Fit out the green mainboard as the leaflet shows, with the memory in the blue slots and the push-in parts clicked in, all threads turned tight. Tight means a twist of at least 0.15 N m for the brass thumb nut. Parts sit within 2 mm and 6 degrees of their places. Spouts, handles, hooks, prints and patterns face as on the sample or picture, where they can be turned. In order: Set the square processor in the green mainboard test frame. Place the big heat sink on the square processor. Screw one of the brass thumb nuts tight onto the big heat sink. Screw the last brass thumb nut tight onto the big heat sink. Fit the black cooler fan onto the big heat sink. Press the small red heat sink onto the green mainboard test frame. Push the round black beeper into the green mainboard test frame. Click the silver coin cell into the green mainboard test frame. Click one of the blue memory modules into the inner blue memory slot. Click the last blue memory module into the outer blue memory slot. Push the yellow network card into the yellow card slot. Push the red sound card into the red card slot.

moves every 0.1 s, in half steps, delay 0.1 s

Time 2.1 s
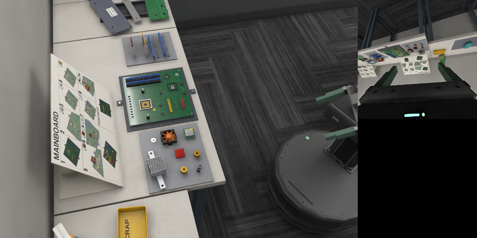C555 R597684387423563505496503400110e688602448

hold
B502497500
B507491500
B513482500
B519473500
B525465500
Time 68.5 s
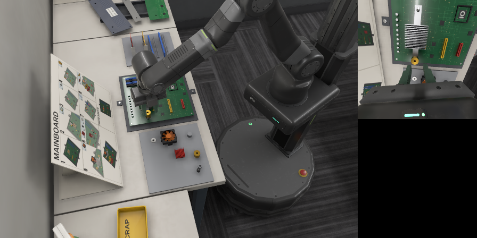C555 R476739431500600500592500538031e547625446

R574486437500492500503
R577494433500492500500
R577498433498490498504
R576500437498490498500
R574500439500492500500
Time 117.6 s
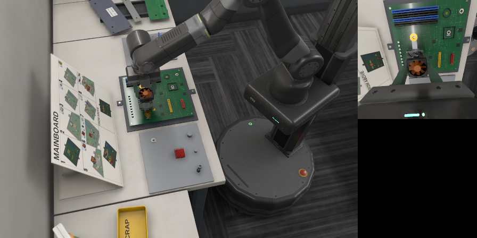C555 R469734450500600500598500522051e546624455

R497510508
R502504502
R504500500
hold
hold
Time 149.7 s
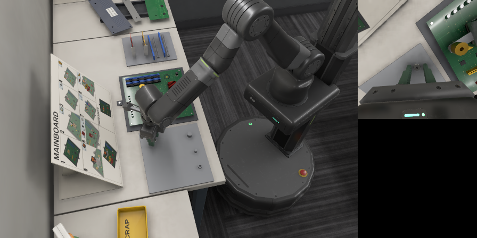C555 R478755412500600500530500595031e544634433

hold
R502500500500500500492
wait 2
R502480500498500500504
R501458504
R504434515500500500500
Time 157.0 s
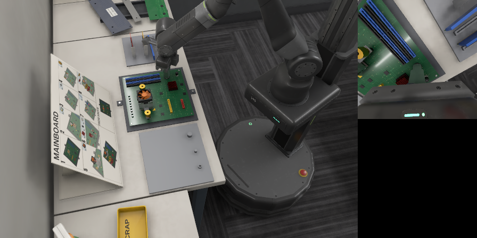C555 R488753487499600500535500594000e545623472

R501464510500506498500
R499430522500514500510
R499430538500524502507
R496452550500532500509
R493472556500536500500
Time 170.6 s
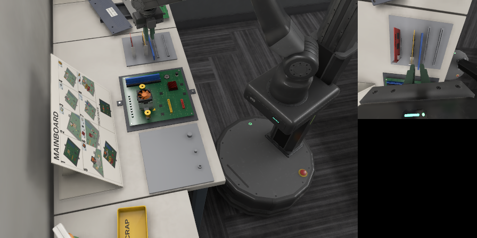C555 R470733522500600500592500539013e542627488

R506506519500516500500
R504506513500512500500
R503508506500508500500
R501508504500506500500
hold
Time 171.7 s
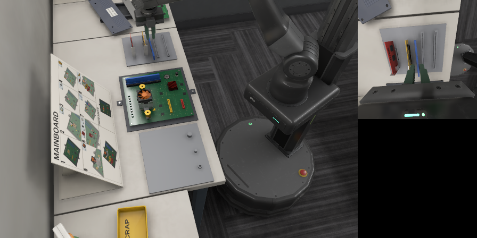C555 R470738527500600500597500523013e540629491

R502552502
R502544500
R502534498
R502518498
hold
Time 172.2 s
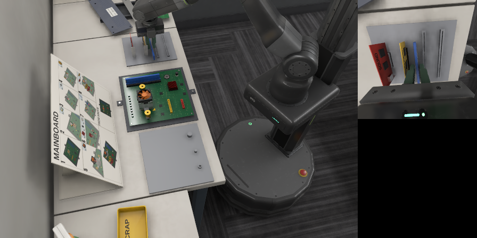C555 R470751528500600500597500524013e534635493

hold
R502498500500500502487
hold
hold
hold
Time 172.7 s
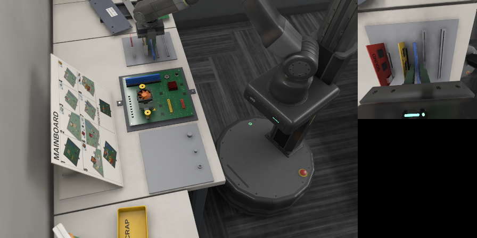C555 R470752528500600500597500524007e534635493

hold
hold
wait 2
R502480498
R502460498
R502450500
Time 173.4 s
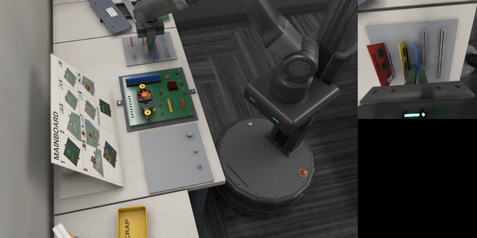C555 R470751528500600499597500524005e535634493

R502448498500498500500
R501444492500492500500
R498440484502484500500
R497452475500474500500
R498466468500466500500
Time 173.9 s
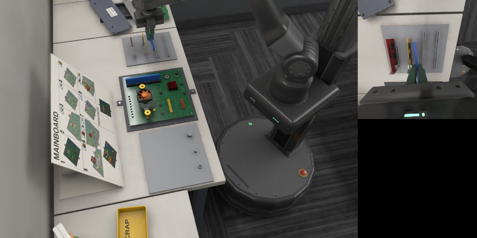C555 R470736526499600500595500530005e541628490

R496478465500464500500
R496484465500464500500
R496490465500464500500
R498492466500464500500
R496492463500464500500
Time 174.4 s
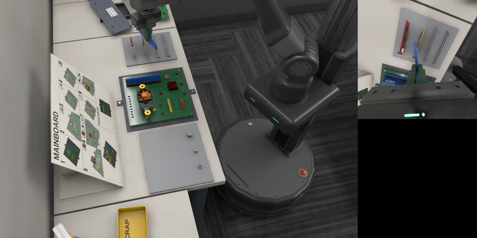C555 R468730516500600500578500563005e543625484

R496494465500464500500
R496496465500464500500
R496496465500464500500
R498498466500464500500
R498500466500464500500
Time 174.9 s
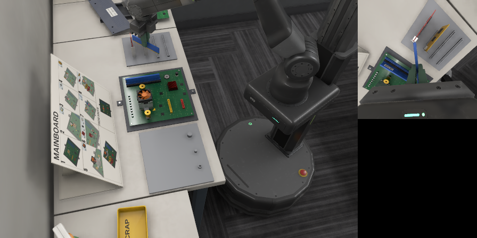C555 R467729507500600500554500584005e543625481

R496500465500464500500
R496502465500464500500
R496506465500464500500
R496508465500464502500
R496512465500464502500
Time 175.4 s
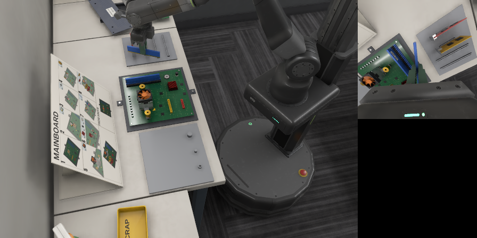C555 R465730497500600500521500598005e542625476

R498516466500466500500
R498522468500468500500
R499528474500470500500
R501534478498476500500
R500536482500482500500
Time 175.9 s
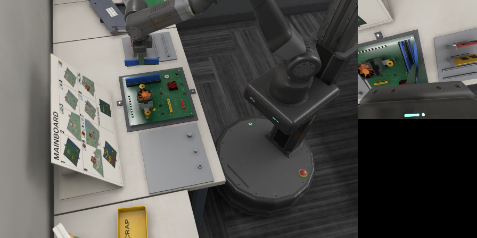C555 R464736489500600500489500599005e540627472

R499534488500488500500
R501530494500494500500
R502522498
R502512498500498502500
R502504498
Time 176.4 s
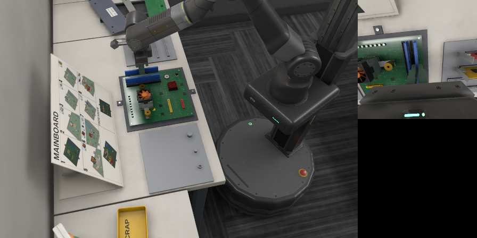C555 R463746486500600500479500598005e535631471

R504500500500500500500
hold
R502498500
hold
hold
R502504498
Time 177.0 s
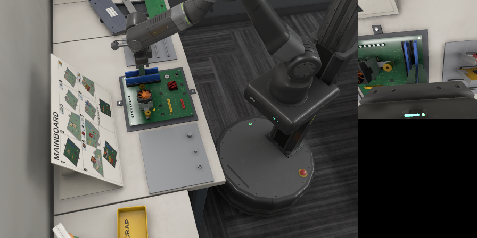C555 R463746486500600500478500598005e535631471

R504510499
R504510500
R502506500
R502506500
R502506498
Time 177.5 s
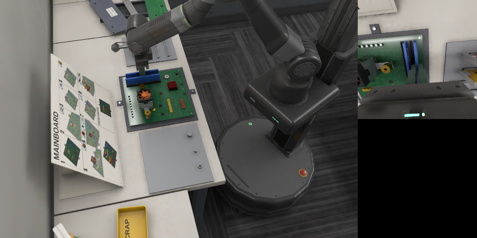C555 R463749486500600500478500598005e534632471

hold
hold
R502512500
R502522500
R502532500
R502540498
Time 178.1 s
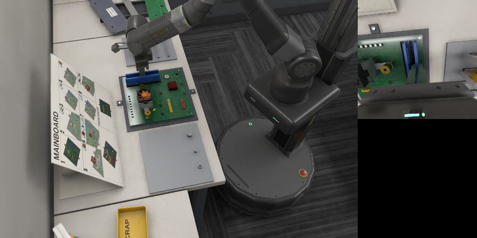C555 R463749486500600500478500598005e533632471

R502540498
hold
hold
R504524499
R504510499
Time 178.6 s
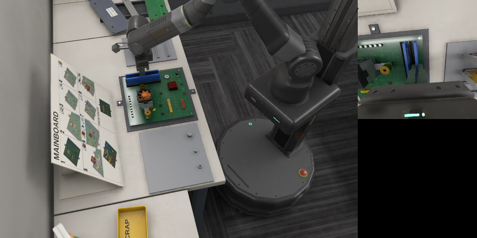C555 R463750486499600500478500598005e534632471

R504504499
R502500498
R502496498
hold
R502494498
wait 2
R502494498500500498510
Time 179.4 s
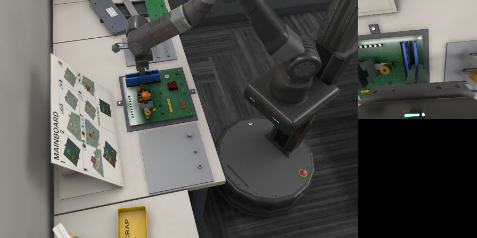C555 R463750486499600500478500598005e534632471

R502494498500500498508
hold
hold
R504498500
hold
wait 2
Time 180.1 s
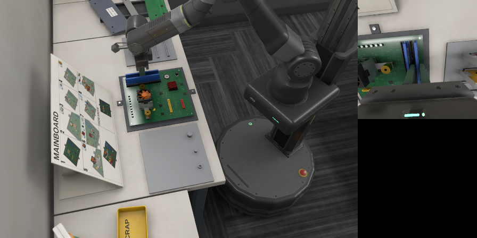C555 R463749486500600500478500598013e534632471

R502478500
R502454502500502500500
R502434512500514500500
R503430525500524500500
R502444532500532500500
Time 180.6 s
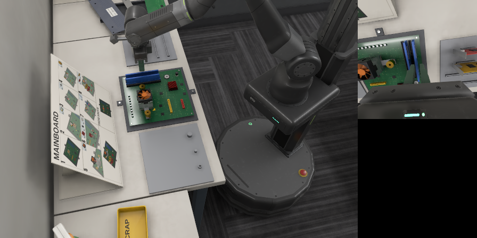C555 R463738487500600500485500599013e538629471

R502464536500536500503
R501476538500538500500
R503482539500538500500
R504488537500538500500
R501492538500538500500
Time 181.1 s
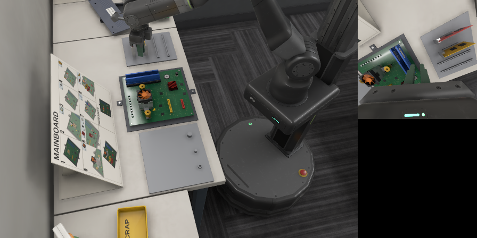C555 R463730498500600500520500598015e541626476

R501494538500538500500
R501496538502538500500
R502496536502538500500
R504496537500538502500
R503498539500538502500
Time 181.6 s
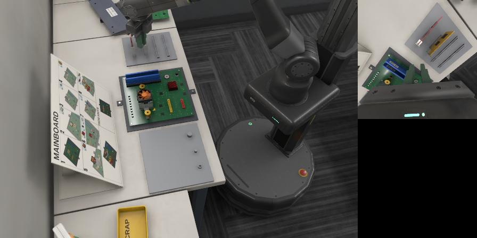C555 R463729510500600500558500582016e540627482

R501498538500536500503
R502500536500536500500
R502500536500538500500
R503500539500538500500
R504502537500538500500
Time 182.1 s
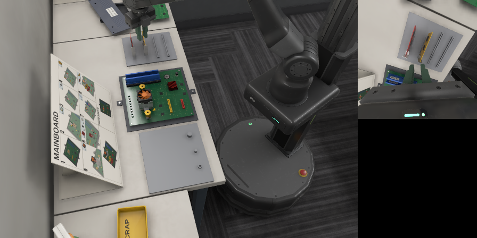C555 R463729520500600500583500556019e539629487

R502504534500534500500
R500504532502530500500
R503504527502528500500
R504506521500522500500
R502506516500516500500
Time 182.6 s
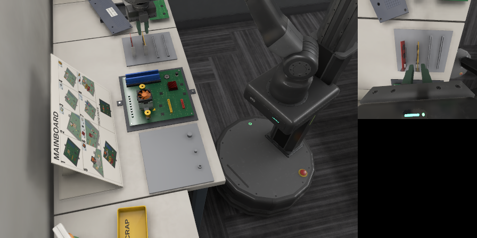C555 R463731528500600500595500531019e538631491

R501506512500514502500
R501506508500510502500
R503508504500504500500
hold
R502500500
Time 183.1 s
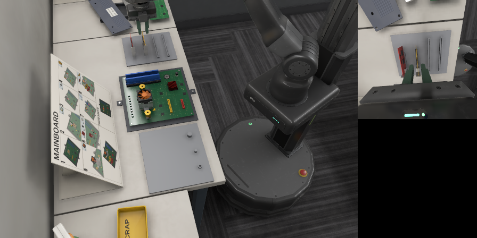C555 R463733531500600500597500522019e537632493

hold
hold
R502514498500502500500
R500528498
R498534498500502500500
R500534500
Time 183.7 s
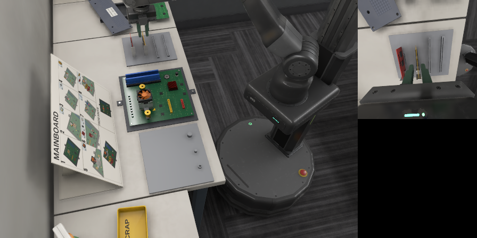C555 R462739531500600500598500521019e534635493

R502530500
R502524500
R502512498
hold
hold
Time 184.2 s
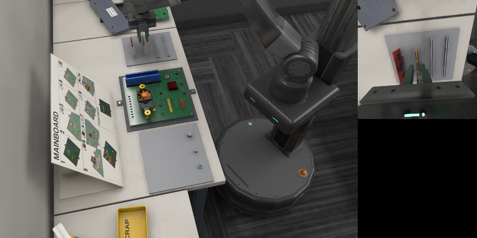C555 R462744531500600500598500521019e532637494

R502498500500500500481
hold
hold
hold
hold
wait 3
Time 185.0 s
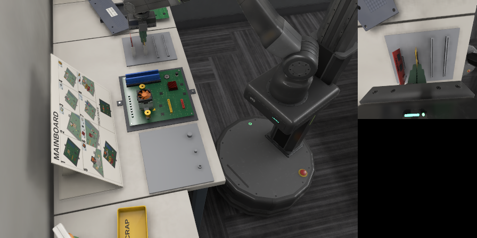C555 R462744531500600500598500521000e532637494

R504480499
R505458495
R511438477
R518432456
R526444433
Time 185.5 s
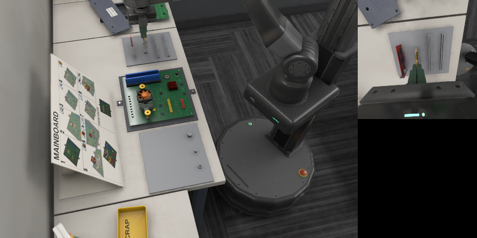C555 R464734527500600500598500521000e536633492

R533464415
R536482408
R536492406
R536496406
R536498404
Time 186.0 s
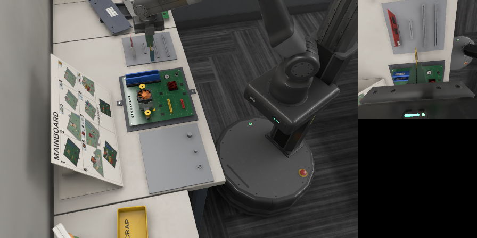C555 R473728501500600500598500521000e549620478

R536498404
R536498406
R536498406
R538498406
R538500406
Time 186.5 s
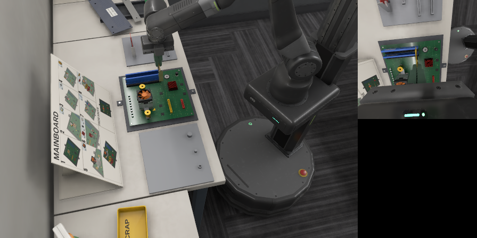C555 R482728477500600500598500521000e556616468

R536502408
R532510417
R527516429
R523522446
R517528460
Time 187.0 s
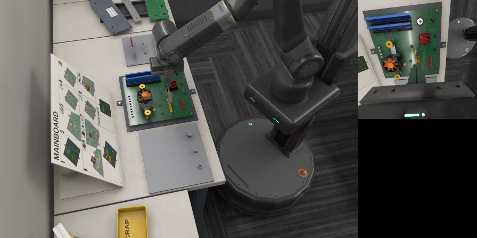C555 R490731454500600500598500521000e562614459

R511530475
R506526487
R505518495
R502512498
hold
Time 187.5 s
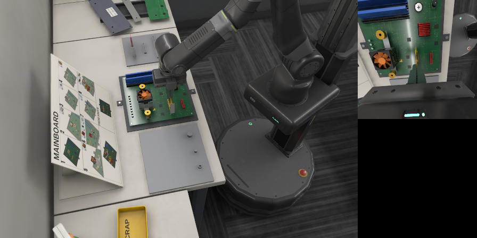C555 R492738449500600500598500521000e559615455

hold
R504498500
hold
hold
hold
R502504500
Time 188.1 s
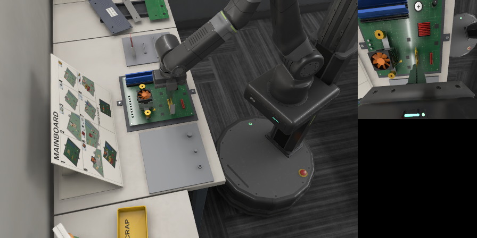C555 R492738449500600500598500521000e559616455

R502510500
R502510500
R502506500
R502504500
R502504500
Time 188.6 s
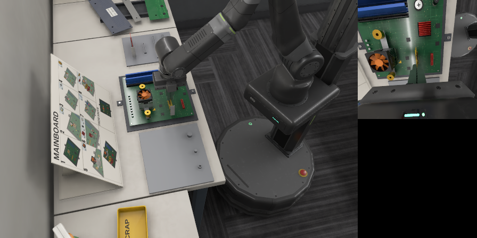C555 R492741449500600500598500521000e557617454

R502506500
R502504500
hold
hold
R502512500
R502524500
